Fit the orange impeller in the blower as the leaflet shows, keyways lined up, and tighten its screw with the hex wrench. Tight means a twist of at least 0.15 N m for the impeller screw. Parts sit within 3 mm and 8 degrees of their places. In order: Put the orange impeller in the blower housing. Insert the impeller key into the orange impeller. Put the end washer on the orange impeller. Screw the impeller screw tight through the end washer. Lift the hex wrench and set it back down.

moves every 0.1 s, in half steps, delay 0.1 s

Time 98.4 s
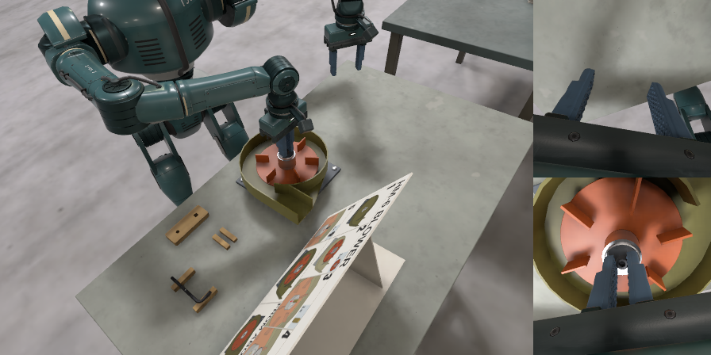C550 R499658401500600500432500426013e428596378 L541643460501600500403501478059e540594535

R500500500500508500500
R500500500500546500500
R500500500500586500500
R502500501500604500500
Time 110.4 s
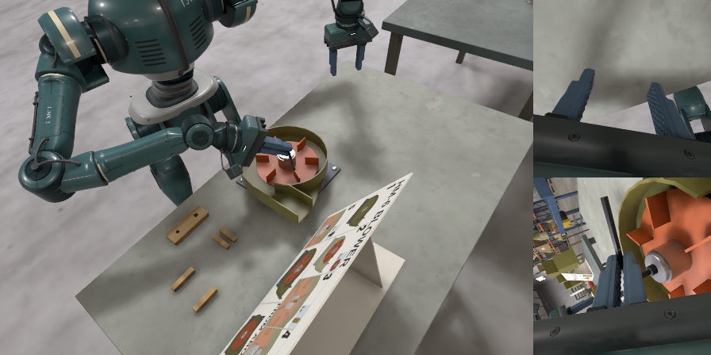C550 R501649395585549517452587491005e383623362 L541643460501600500403501478059e540594535

R500512500
hold
R500500500
hold
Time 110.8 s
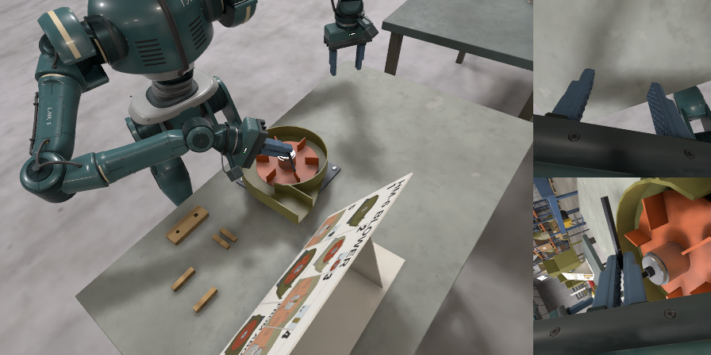C550 R501650395586549517452587491005e383624362 L541643460501600500403501478059e540594535

hold
hold
hold
hold
R497500500500508500500
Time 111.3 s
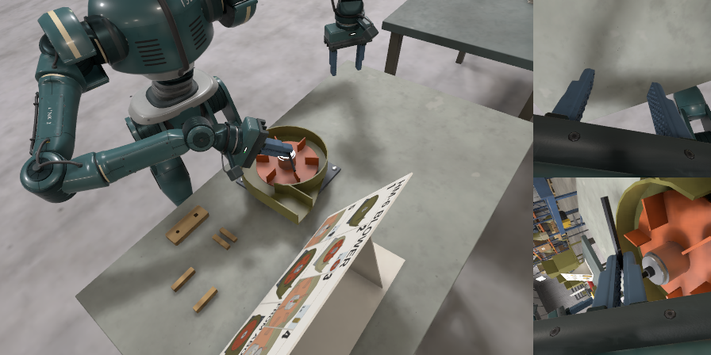C550 R502650395585550517451587491005e383624362 L541643460501600500403500478059e540594535

R496500499499516502500
R494500498499518502500
R494500498502518501500
R494500498502520501500
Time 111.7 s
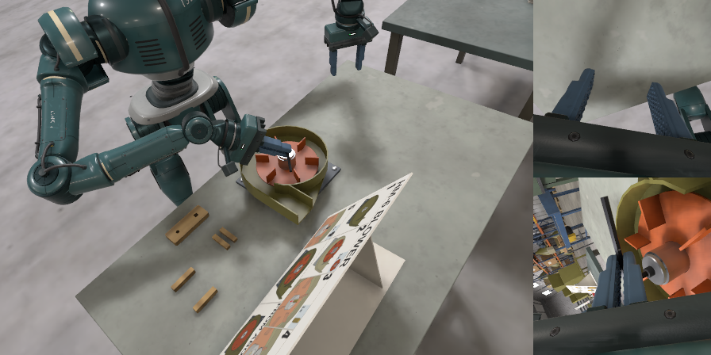C550 R501650394587550505450587497005e383629364 L541643460500600500403500478059e540594535

R494500498500520500500
R494500498500518500500
R494500498500518500500
R494500498500520500500
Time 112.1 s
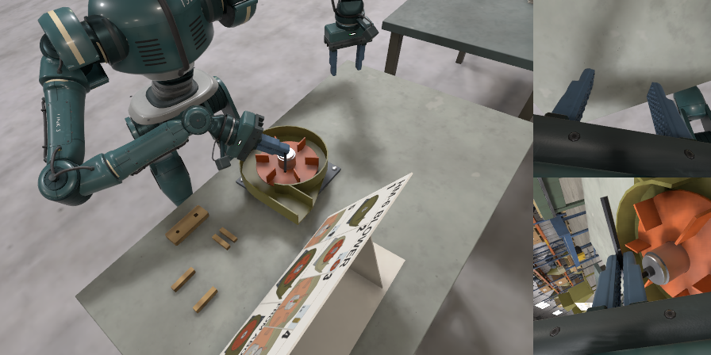C550 R500650394586550494450587503005e384633366 L541643460500600500403500478059e540594535

R496500499502520501500
R496500499502520501500
R494500501501520498500e515510507
R496500502501516498500e519468487
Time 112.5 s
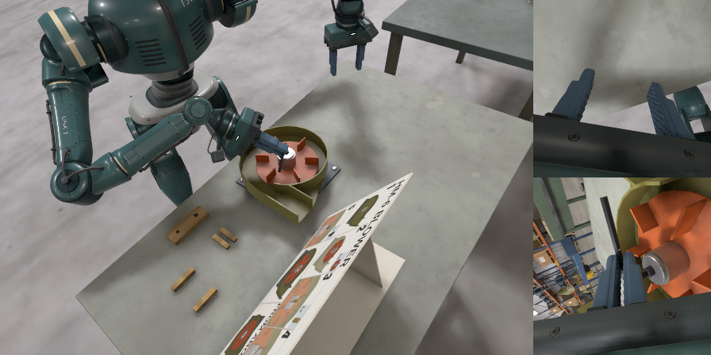C550 R499650394585550482451587510005e387638369 L541643460500600500403500478059e540594535

R499500504502512501500e528414463
R499500507503510503500e541366456
R496502499503510503500e541360469
R495502496502506501500e524410486
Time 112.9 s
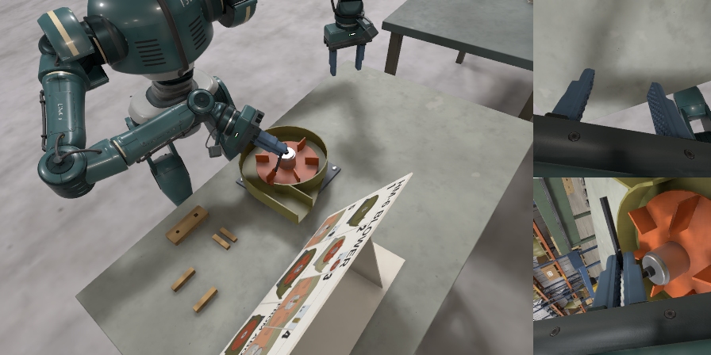C550 R498650394583550474452587514005e395614362 L541643460501600500403501478059e540594535

R495502496502504501500
hold
hold
R501502498502488501500
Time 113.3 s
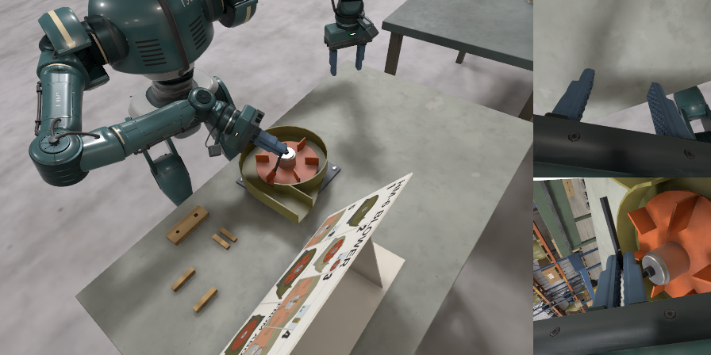C550 R498650394583550473452587515005e396610361 L541643460500600500403500478059e540594535

R503502500503478500500
R503502500501482498500
hold
hold
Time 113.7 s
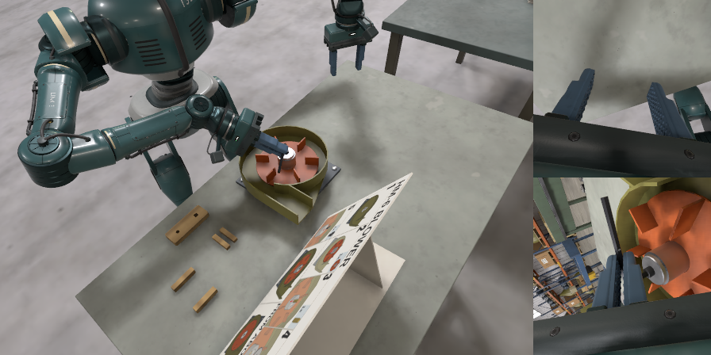C550 R499650394585549483452587511005e392609360 L541643460501600500403501478059e540594535

R498498499
R498494499
R500488500
R497480497502500501500
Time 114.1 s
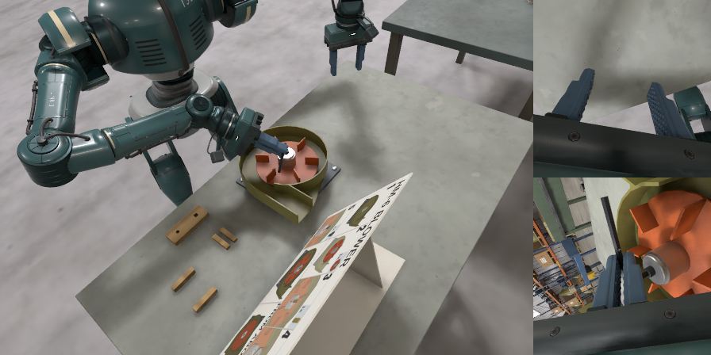C550 R499649394585550483451587510005e392608360 L541643460500600500403500478059e540594535

R485468480513504503500
R470458457529510506500
R454464434547520512500e425446490 Le500500500
R440474415561530517500e413446496 Le500500500
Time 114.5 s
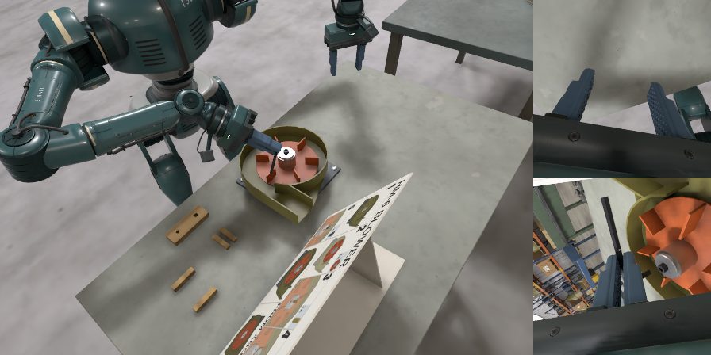C550 R492642385581557487449580532005e382599358 L541643460500600500403500478059e540594535

R437488407570538519500e416460501
R435500406572544523500
R434506407571546524500
R434508410572548523500
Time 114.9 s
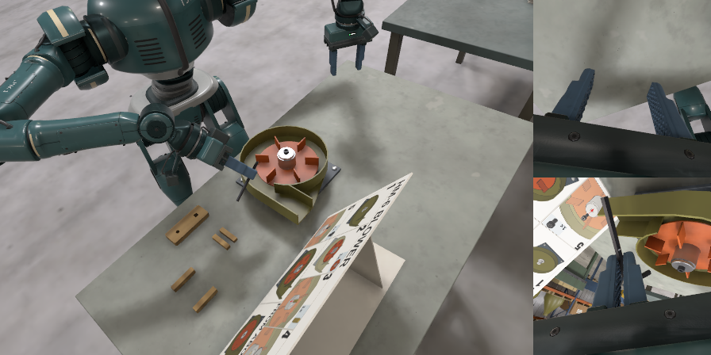C550 R478641364569573499458541581005e365594359 L541643460501600500403500478059e540593535

R438514415572546523500
R439524417571546524500
R438540415564550532500
R436556414556554538500
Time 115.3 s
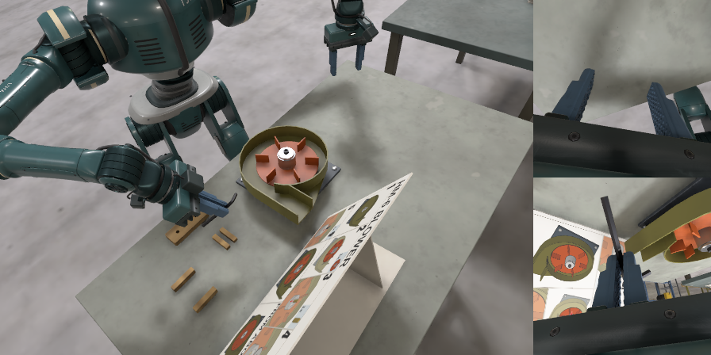C550 R464646345557581516490487599005e361597360 L541643460501600500403501478059e540593535

R438570415550554543500
R443578422547552544500
R449576430542548540500
R454570439538542536500
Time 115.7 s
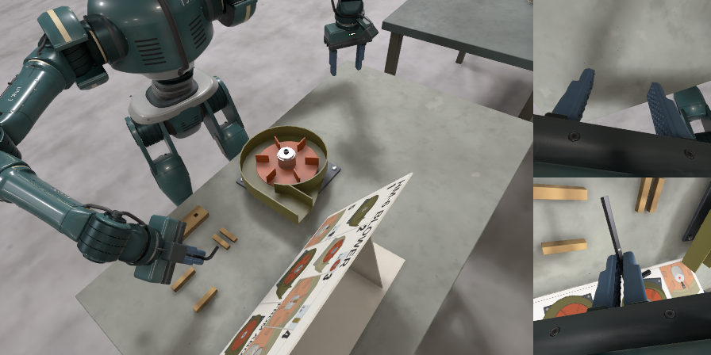C550 R452660330541587528531458585005e368600358 L541643460501600500403501478059e540593535

R464560450530534530500
R477556468518522520500
R490546484508510509500
R495534493502504504500
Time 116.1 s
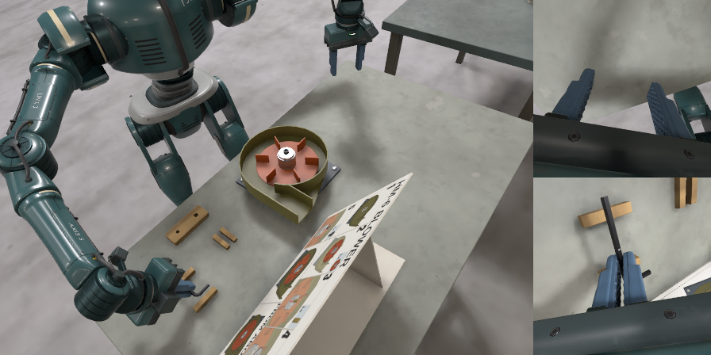C550 R445674321532587538556450566005e383609359 L541643460501600500403501478059e540593535

R498520496
R500508497
hold
R500500500
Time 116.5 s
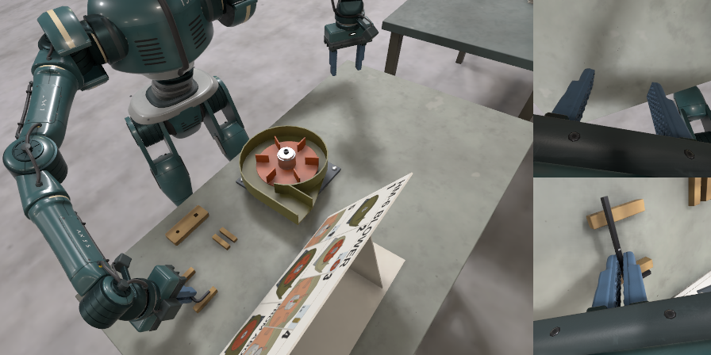C550 R445677321532587537557451566005e385610359 L541643460501600500403500478059e540593535

hold
R500502500
R502506501
R500508503
R502510501
R500508500
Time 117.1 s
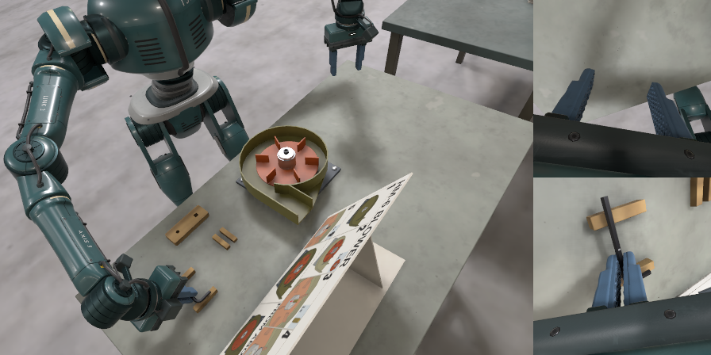C550 R445678321532587537557451566005e385611359 L541643460501600500403500478059e540593535

hold
R500500500
hold
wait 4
R500500500500500500513
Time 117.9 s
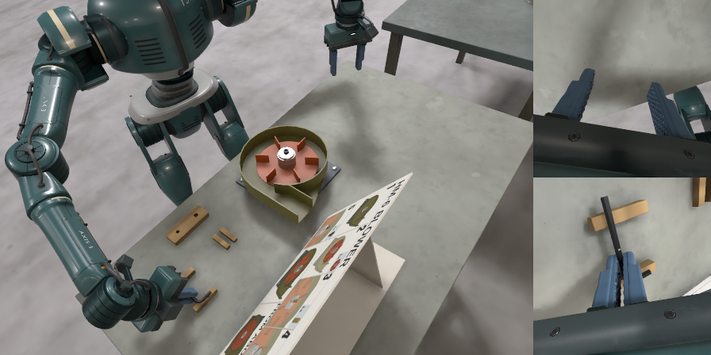C550 R445678321532587537557451566005e385611359 L541643460501600500403500478059e540593535

hold
hold
hold
R498496499
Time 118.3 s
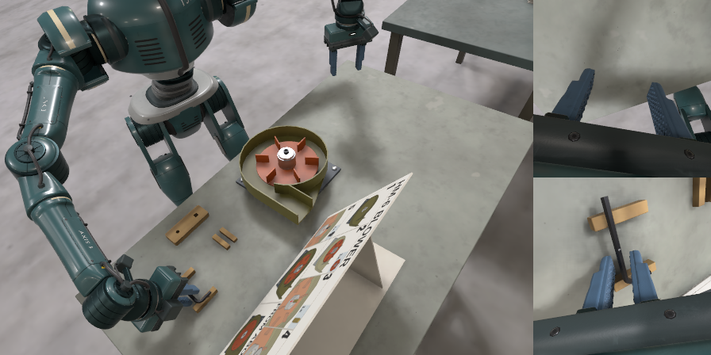C550 R445678321532587537557451566018e385611359 L541643460501600500403501478059e540593535

R497490495
R488470490500500500523
R477442484
R463422495500500500536
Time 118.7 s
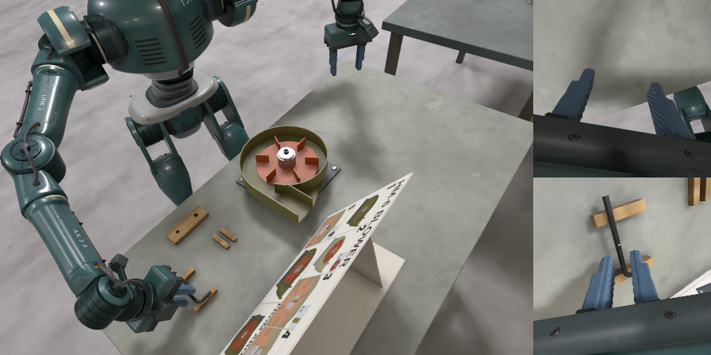C550 R442671319532587537557451566028e383608359 L541643460500600500403500478059e540593535

R451416522
R451428535500500500523
R463448529
R480472518
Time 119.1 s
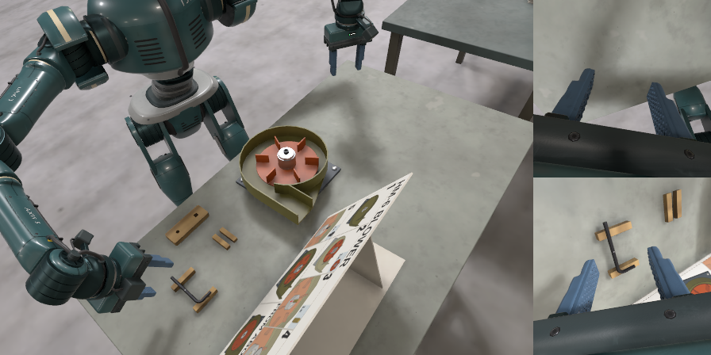C550 R433656324532587536557452567060e365599359 L541643460501600500403500478059e540593535

R494490508
hold
R500500500
hold
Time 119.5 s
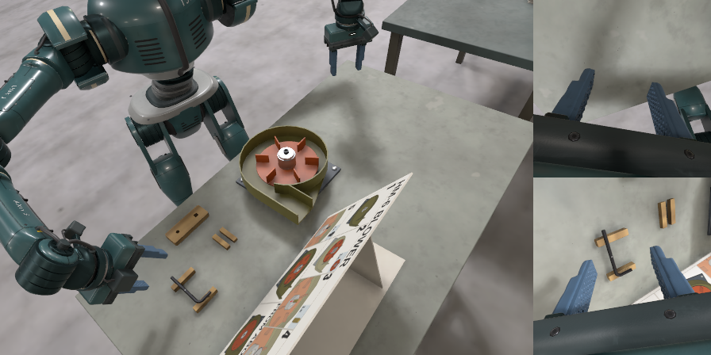C550 R432655325532587537557451566060e363599359 L541643460500600500403500478059e540593535

hold
hold
hold
hold
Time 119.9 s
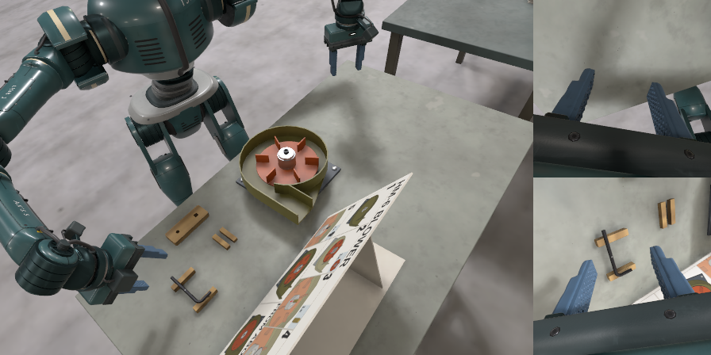C550 R432655325532587537557451566060e363599359 L541643460501600500403501478059e540593535

hold
hold
hold
hold
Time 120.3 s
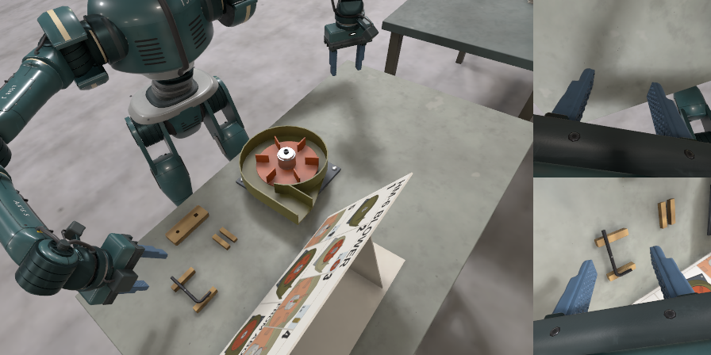C550 R432655325532587537557451566060e363599359 L541643460501600500403501478059e540593535

done
